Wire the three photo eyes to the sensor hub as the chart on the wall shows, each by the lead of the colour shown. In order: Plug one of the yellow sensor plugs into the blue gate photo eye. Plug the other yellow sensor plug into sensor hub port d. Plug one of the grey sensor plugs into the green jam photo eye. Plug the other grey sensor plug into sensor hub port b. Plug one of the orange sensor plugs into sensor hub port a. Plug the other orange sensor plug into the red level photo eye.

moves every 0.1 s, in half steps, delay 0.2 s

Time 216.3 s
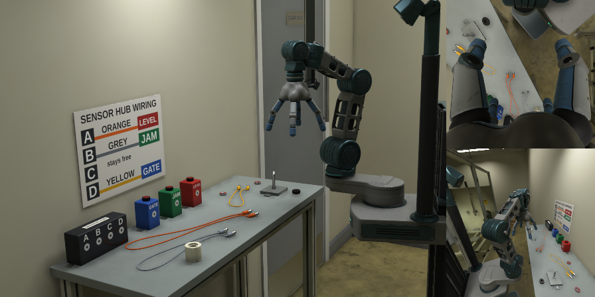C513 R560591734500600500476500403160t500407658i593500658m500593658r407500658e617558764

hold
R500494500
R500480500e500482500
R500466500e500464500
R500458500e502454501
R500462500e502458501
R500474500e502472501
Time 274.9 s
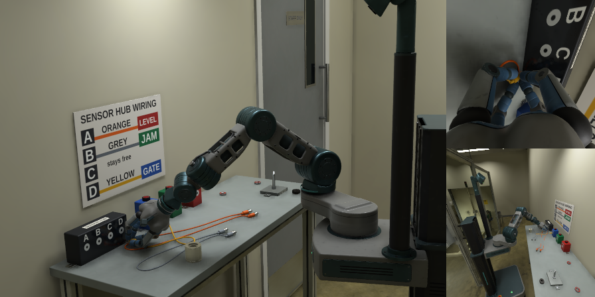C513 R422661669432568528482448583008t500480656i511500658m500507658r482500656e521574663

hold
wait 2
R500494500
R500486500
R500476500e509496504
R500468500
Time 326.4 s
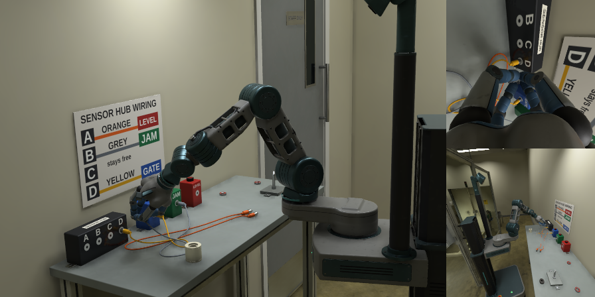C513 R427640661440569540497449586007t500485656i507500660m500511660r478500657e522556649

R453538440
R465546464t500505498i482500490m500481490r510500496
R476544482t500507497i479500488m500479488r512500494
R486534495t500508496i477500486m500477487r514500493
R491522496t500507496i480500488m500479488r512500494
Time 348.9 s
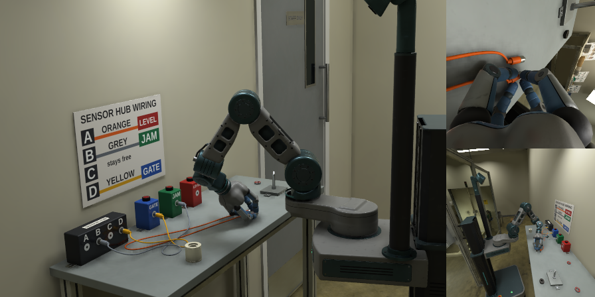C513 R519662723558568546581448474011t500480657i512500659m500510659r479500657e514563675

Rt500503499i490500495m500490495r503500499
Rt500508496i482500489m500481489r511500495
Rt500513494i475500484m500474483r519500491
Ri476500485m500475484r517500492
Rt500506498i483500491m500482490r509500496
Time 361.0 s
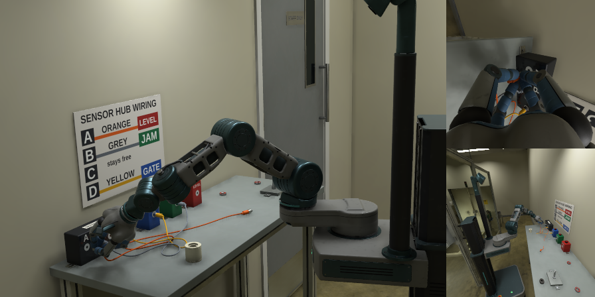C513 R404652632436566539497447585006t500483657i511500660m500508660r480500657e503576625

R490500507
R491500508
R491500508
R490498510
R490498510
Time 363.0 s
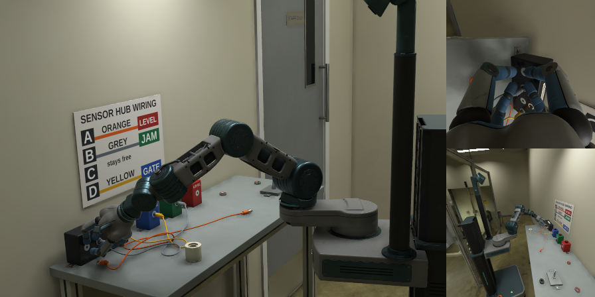C513 R403651634435565539497447584031t500475658i525500657m500525658r475500657e503576626

R544492471
R540492473
R530494480
R518496489
R509500494
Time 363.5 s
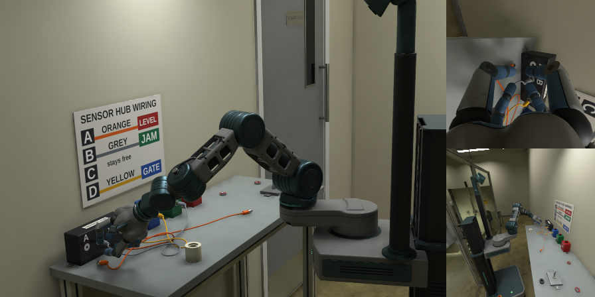C513 R414649626434565538496447585034t500474658i526500657m500526658r474500657e510570623

R504500498
hold
hold
hold
R498498503498500496500
R495496506496500492500
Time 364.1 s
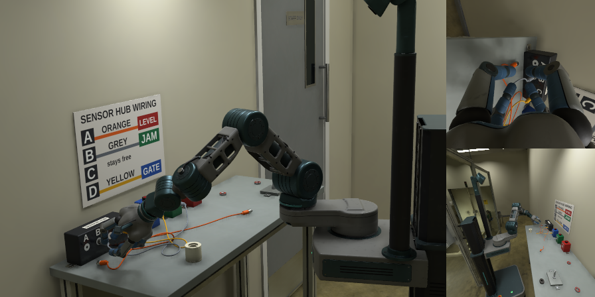C513 R417648625435565539497447584034t500474658i526500657m500526658r474500657e511569622

R493494512491502486500
R492494517487504480500
R488490523485506474500
R487490525481506471500
R489490522482504474500
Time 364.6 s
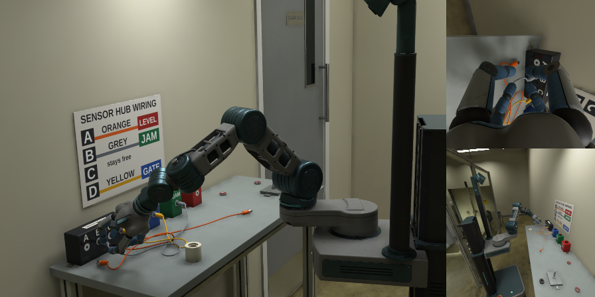C513 R416647627442573536493452587034t500474658i526500657m500526658r473500657e510568626

R491492518486502479500
R494494511491502486500
R496498505496502492500
hold
hold
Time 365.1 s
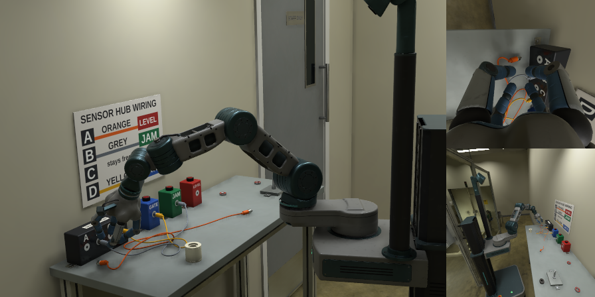C513 R414646632460587527488466593034t500474658i526500657m500526658r473500657e505570632

R493510500500500503500
R485524496502500504500
R479540494504500508500
R475546494506500509500
R478546496506498509500
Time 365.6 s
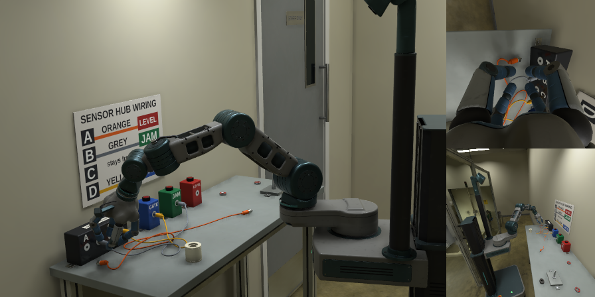C513 R412648632460587527488466593034t500474658i526500657m500526658r473500657e503572631

R480542500504498508500
R486534502
R489522504
R495516504
R499512502
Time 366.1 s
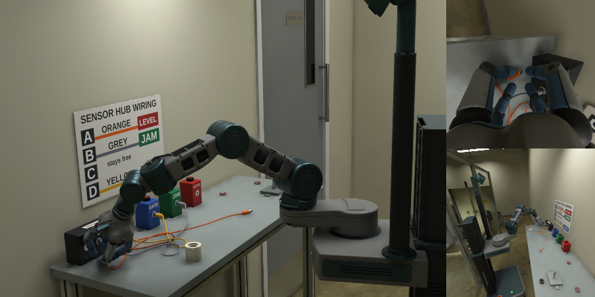C513 R407659631454584530490461592034t500474658i526500657m500526658r473500657e499578628

R500508500
hold
hold
Rt500506500i495500500m500495500r505500500
hold
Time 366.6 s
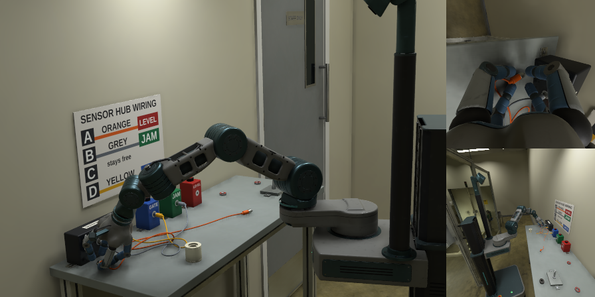C513 R406662631454584530490461592034t500474658i526500657m500526658r473500657e498580628

Rt500506500m500495500r505500500
Rt500506500i495500500m500494500r505500500
Rt500501500i495500500m500495500r500500499
Rt500500499i495500500m500494500
Ri495500500m500494500r500500499
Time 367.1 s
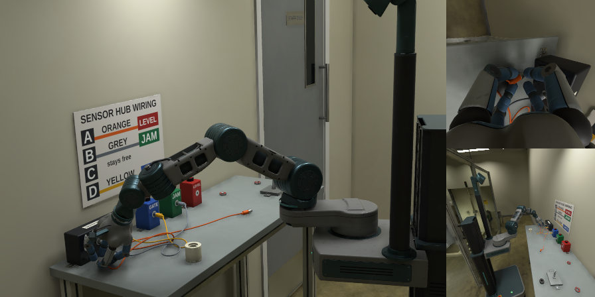C513 R406662631454584530490461592020t500481658i521500657m500520658r478500658e498580628

Ri495500500m500494500
Ri495500500m500494500r500500501
Ri495500500m500494500
Ri495500500m500494500
Ri495500500m500494499r500500499
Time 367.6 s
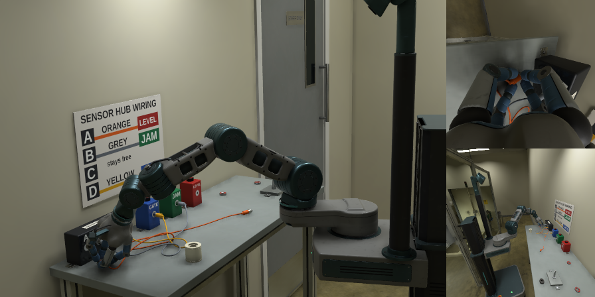C513 R406662631454584530490461592013t500480657i513500658m500512658r476500658e498580628

Ri494500499
Rt500502499i495500497m500493497r506500498
Rt500508497i487500492m500486492r514500495
Rt500512494i480500487m500478486r521500491
Rt500513493i478500486m500477485r521500490
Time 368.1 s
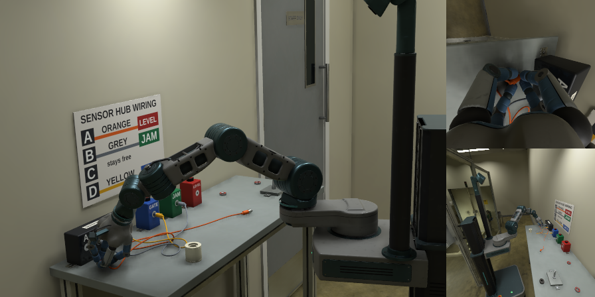C513 R406662631454584530490461592010t500480657i511500659m500509659r477500657e498580628

Rr519500490
hold
hold
hold
R500502500
R500500500
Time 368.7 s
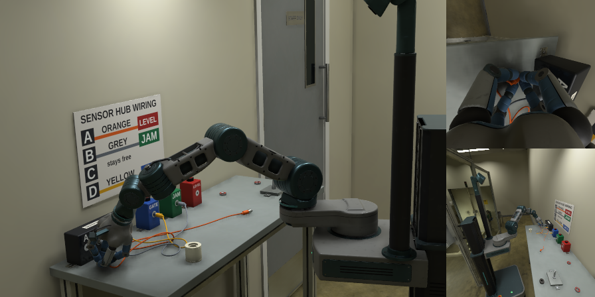C513 R406662631454584530490461592007t500482656i510500657m500508658r480500657e498580628

R500496500
R500490500
R499478502
R500466503
R502454501
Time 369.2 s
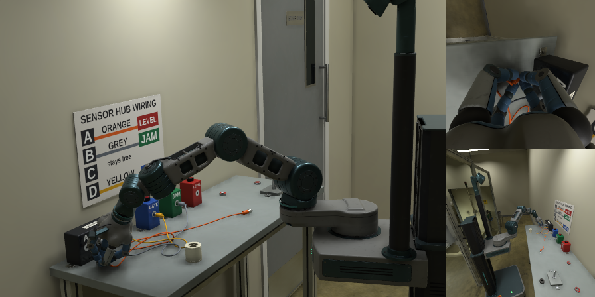C513 R406660631454584530490461592007t500482656i510500657m500508658r480500657e498579628

R500450500
R500466500
R500488500
hold
hold
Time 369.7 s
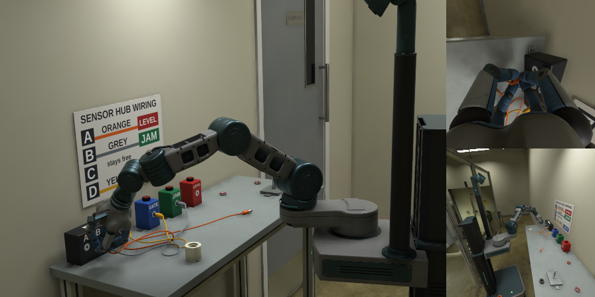C513 R406651631454584530490461592007t500482656i510500657m500508658r480500657e500576628

Rr519499490
R500500500502502501500r519499490
R500502500504500505500r518498490
R501502498507500510500r518498490
R503504500512502517500r518498490
R504506498517502525500r518498490
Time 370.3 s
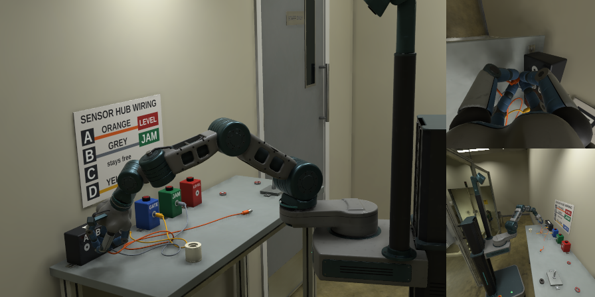C513 R406651631453583531491460591007t500482656i510500657m500508658r480500657e500576628

R505508496520500530500r518498491
R506506499520500530500r518498491
R504506498517500525500r518498491
R502506497512500517500r518498490
R501502498507500510500r518498490
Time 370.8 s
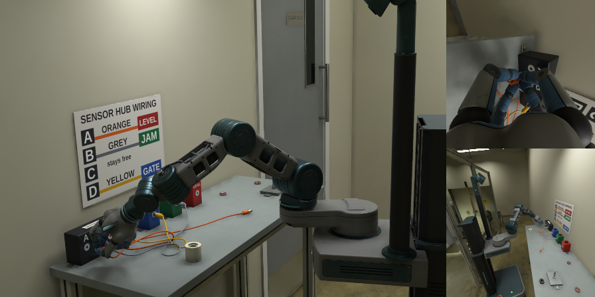C513 R406652631437565542502447585007t500482656i510500657m500508658r480500657e503576622

R500502500504500505500r518498491
Rr518498491
Rr518498491
Rr518498491
Rr518497490
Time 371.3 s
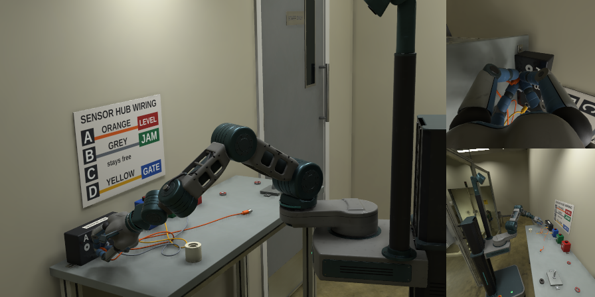C513 R406653631432557546506442581007t500482656i510500657m500508658r480500657e503578619

R499500502502500501500t501515492i475500483m500473481r523497487
R492502507505500504500t501524485i463500469m500461467r536498475
R484502511505500506500t501528482i458500463m500457461r541498470
R480502513t501528482i458500463m500457460r541498469
R480500513t501527482r540498469
R486500509502500501500t501527482r540498469
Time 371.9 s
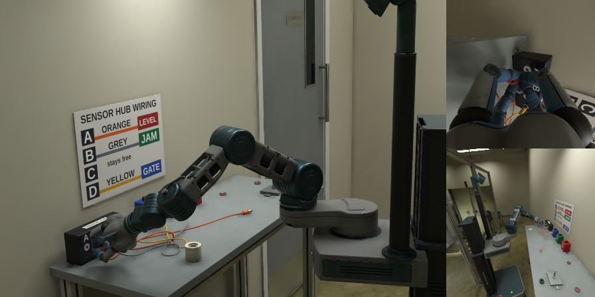C513 R404653633430554547508440580005t500483655i509500657m500508658r481500656e502580618

R490500507t501527482r540498469
R491500506t501527482r540498469
R491498508t501527482r540498469
R490498510t501527482r540498469
R488500513t501526482r540497469
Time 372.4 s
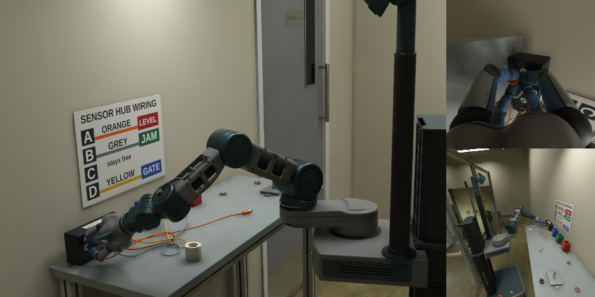C513 R401653635430553548508440579005t500483655i509500657m500508658r481500656e500582619

Rt501526482r540497469
R493500510t501526483r540497469
Rr541500468
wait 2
R490500513
R485500516
R481500523
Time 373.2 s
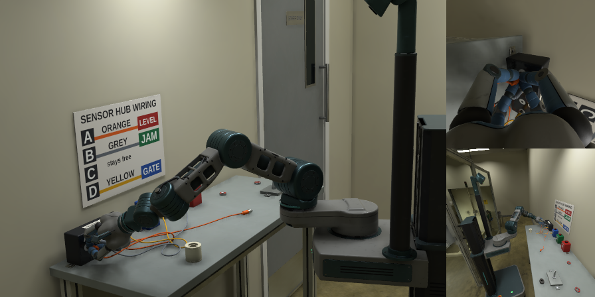C513 R400653635430553548508440579005t500483655i509500657m500507658r481500656e500582620

R477500528
R479502529
hold
hold
R486500522
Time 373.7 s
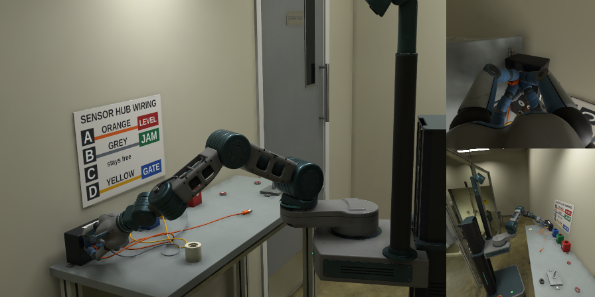C513 R399653636430554547507440579005t500483655i509500657m500507657r481500656e499583621

hold
hold
R492500514
R497500508
R501500498
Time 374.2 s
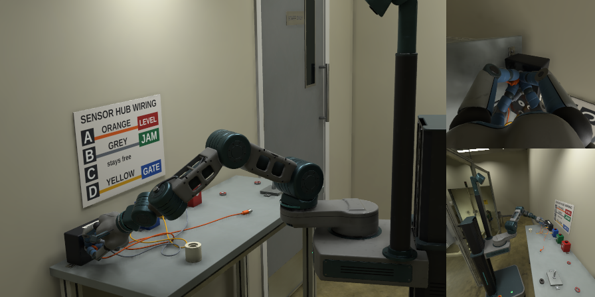C513 R399653636430554547507440580005t500483655i509500657m500507657r481500656e499583621

R505500496
R504500498
R504498495
hold
R504500495
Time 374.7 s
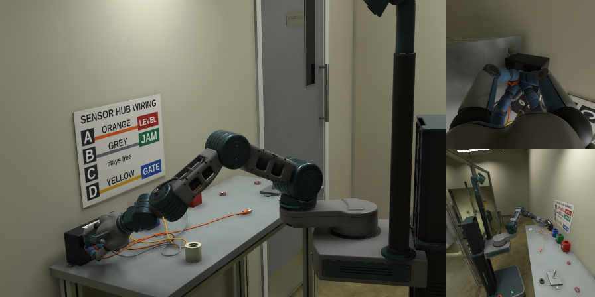C513 R399653636430553548509440579005t500483655i509500657m500507658r481500656e499583620

hold
Rt500524485i463500468m500461466r538500472
Rt500511494i482500486m500481484r522500487
Rt500496500i508500498m500508497r501500498
R504500495t500491502i517500501m500518500r493500501
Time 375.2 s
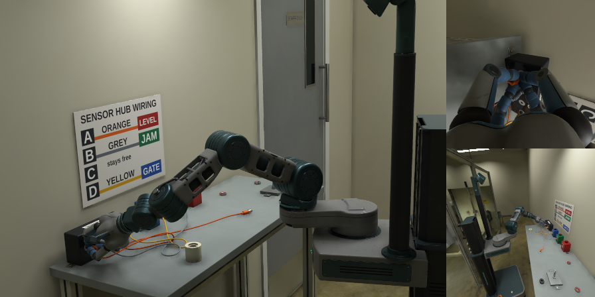C513 R399653636430553548509440579005t500483655i509500657m500508658r481500656e499583620

Rt500490502r492500501
R504500498t500492502m500513502r492500501
Rt500497501
Rt500501500r499500500
R500496500
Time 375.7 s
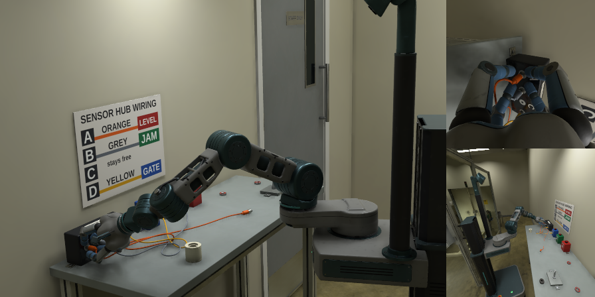C513 R399653635430553548508440579034t500472657i525500657m500525657r473500657e500583619

R502492497
R508484496498500499500
R513476492497500498500
R521466488496500495500r501500500
R528460483494500491500
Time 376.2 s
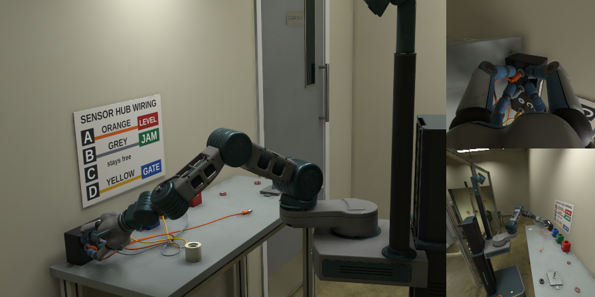C513 R400651634430553547508440580034t500474657i526500658m500526657r473500657e500581619

R532458481492500487500
R532460481491500486500
R526466485491502488500
R520474487494502491500
R513484492
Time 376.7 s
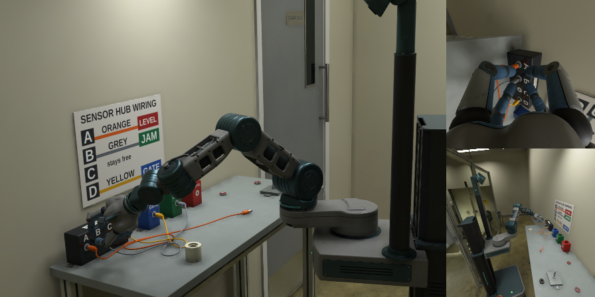C513 R408641630435563544503445583034t500474657i526500658m500526657r474500657e507572622

R507492498500500497500
R502498501
hold
hold
R508500509500506500500
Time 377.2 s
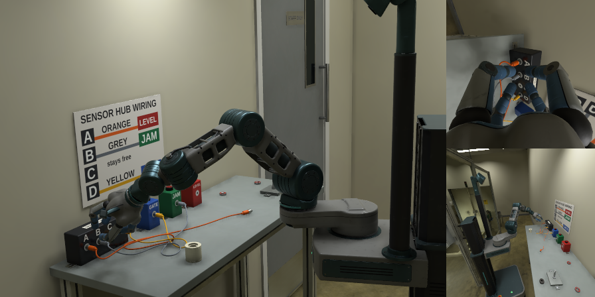C513 R410638629438565543501446584034t500474657i526500658m500526657r474500657e509569622

R520500520498514499500
R537500537498524499500
R553498552498532499500e506496509
R572500571497544498500
R587500587495554496500
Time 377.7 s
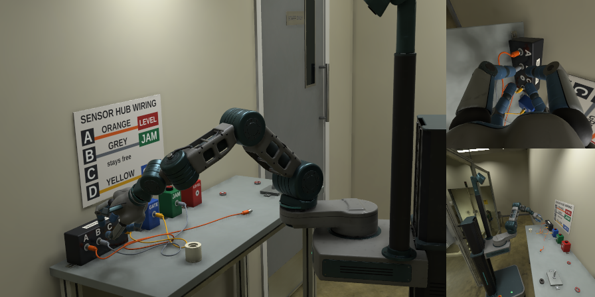C513 R416638634444566549511447584034t500474657i526500658m500526657r474500657e510568622

R597500594495562496500
R602500598495564496500
R602500601495566496500
R602500601495566496500
R603500599495566496500
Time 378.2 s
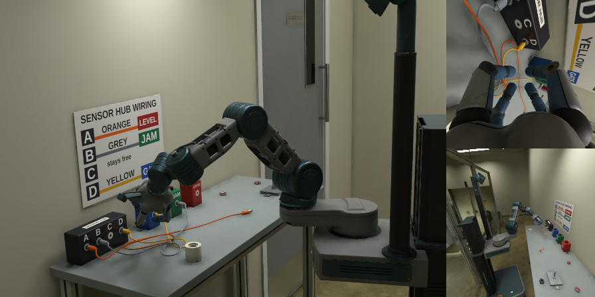C513 R440638658475570567550450571034t500474657i526500658m500526657r474500657e512565627

R605500603495566496500
R605500603496564499500
R604502602494564501500
R605500600494566501500
R605500600494566501500
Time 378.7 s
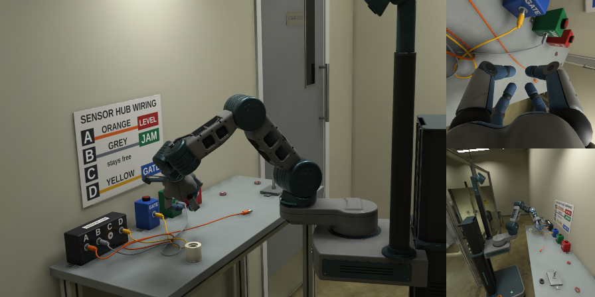C513 R468638684514573567581452535034t500474657i526500658m500526657r474500657e512562640

R605502600494564501500
R605504600496562502500
R598512593496556502500
R585522580497546500500
R565532560499530502500
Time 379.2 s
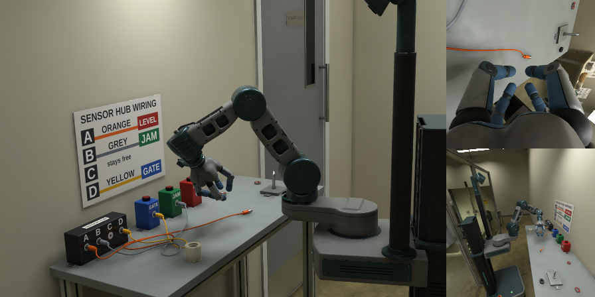C513 R498640712547577543588455484034t500474657i526500658m500526657r474500657e517558666

R546538542500516500500
R528532523
R512520511
R502508504
hold
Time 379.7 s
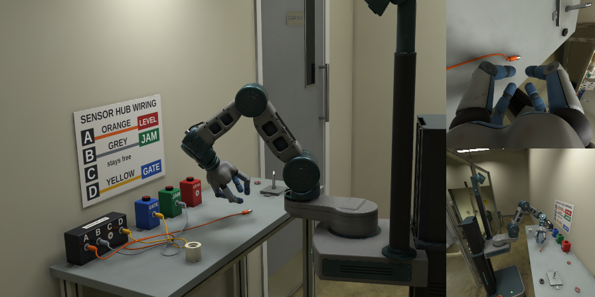C513 R509647722554577535584454471034t500474657i526500658m500526657r474500657e519558675

R500500500
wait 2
R503510510502500497500
R507522518505502494500
R510534527508502489500
R512538531510502487500
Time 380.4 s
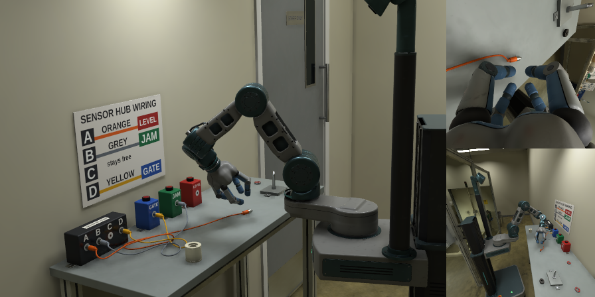C513 R509649723555576536584454471034t500474657i526500658m500526657r474500657e517560676

R513540530508502489500
R515538524506500492500
R512530514
R510522507
R505518504
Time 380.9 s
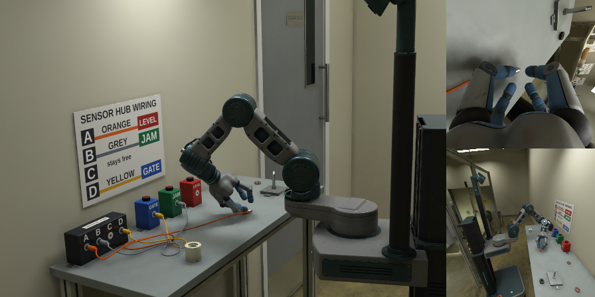C513 R512658730562568539579448466034t500474657i526500658m500526657r474500657e510567679

R502516501
hold
hold
R500504500t500498501r497500501
Rt500502501i495500500m500495500r502500501
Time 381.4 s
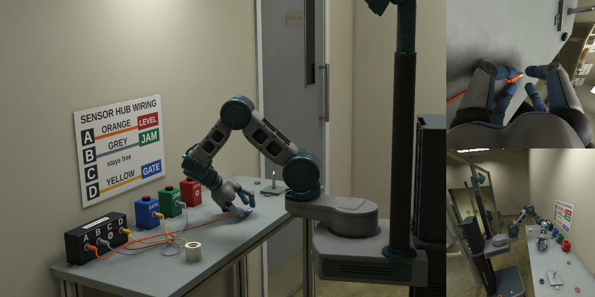C513 R514662731562568540579448466032t500476657i526500658m500526657r476500656e508568681

Rt500503501
R500504500t500503501i495500500r502500501
Rt500504501i495500500m500495500r503500501
Rt500498500i495500500m500495500r498500501
Ri495500500m500495500
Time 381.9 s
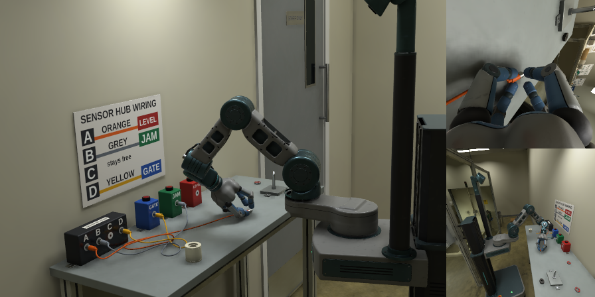C513 R513662731562568540579448466023t500479657i521500658m500522657r479500657e508568681

Ri495500500m500495500
Ri495500500m500495500
Ri495500500m500495500
Ri494500500m500495500
Ri494500500m500495500
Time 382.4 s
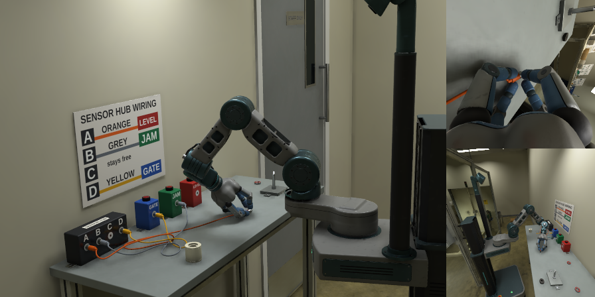C513 R514663731562568540579448466017t500479656i514500658m500514657r479500657e508569681

Ri494500500m500495500
Ri494500499m500494500
Rt500501500i493500496m500494497r503500499
Rt500506497i486500491m500486491r511500495
Rt500511495i478500486m500479486r518500491
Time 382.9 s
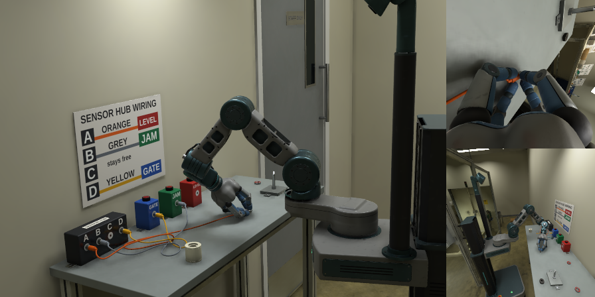C513 R514663731562568540579448466013t500479656i510500659m500511659r479500657e508569681

Rt500509496i481500488m500481488r516500492
R500500500t500504498i488500492m500488493r508500496
Rt500502499i490500494m500491495r505500498
R500502500
hold
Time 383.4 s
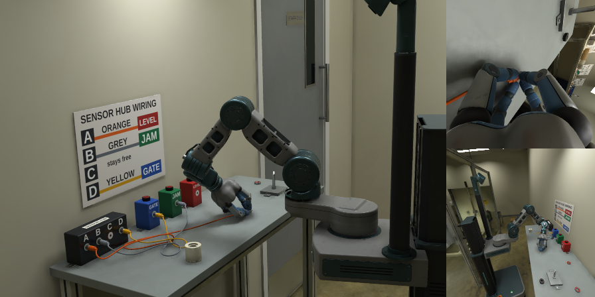C513 R514663731562568540579448466011t500480656i509500658m500510658r482500656e508569681

hold
Rt500504498i487500493m500488493r508500496
R500494500t500506498i485500492m500486492r510500495
R500486500t500507497i483500490m500484490r512500494
R500474500t500506498i485500492m500486492r510500495e514492501
R500466500t500502499i490500495m500491495r505500498
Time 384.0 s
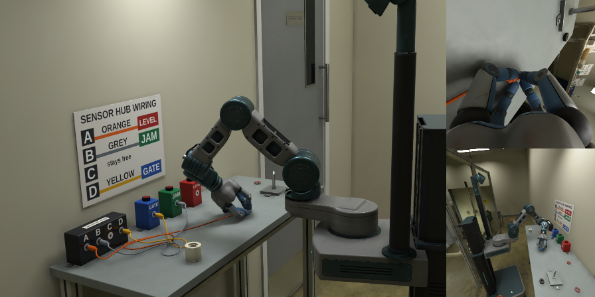C513 R514663731562568540579448466011t500480656i509500658m500510658r482500656e508569681

R502456501
R501452498
R501466498t500504499i488500494m500489494r507500497
Rt500506498i486500492m500487493r509500496
Rt500504498i488500493m500489494r507500497
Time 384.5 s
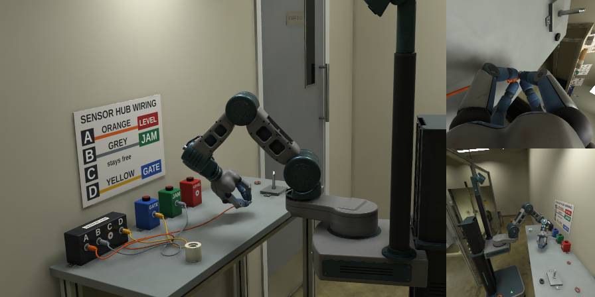C513 R514653731561568540579449467011t500480656i509500658m500510658r482500656e513565680

Rt500503498i490500494m500490494r506500497
hold
hold
R498494503500496500500m500490495
R495490504499490502500
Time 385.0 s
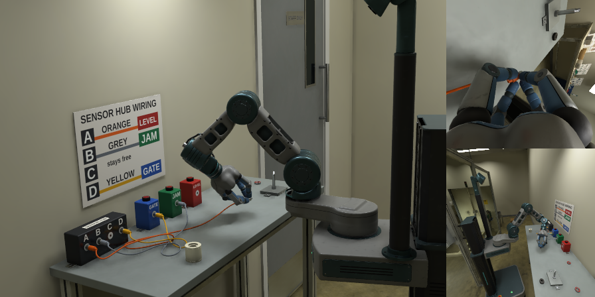C513 R514651731562568540579448466011t500480656i509500658m500510657r482500656e513564680

R494482505498482503500
R491478508496476505500
R488476513496466505500
R485476514498460503500
R482480514499454502500t500504499i488500494m500489494
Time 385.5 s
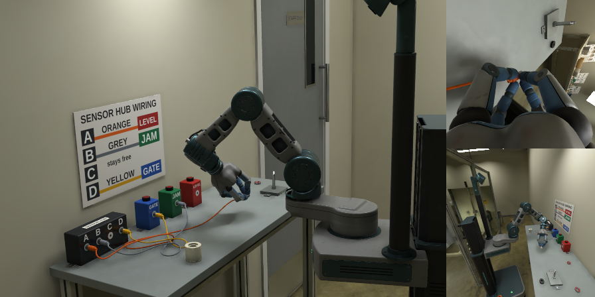C513 R512648732555570546583450477012t500480656i509500658m500510657r482500656e518561678

R481486516499450502500t500503499i490500495m500490495
R480492517500448500500t500504499i488500494m500489494
R480494517502448501500t500506498i486500493m500487493r509500496
R478496516503448500500t500507497i484500491m500485491r511500495
R479494514503448500500t500508496i482500489m500483490r513500494
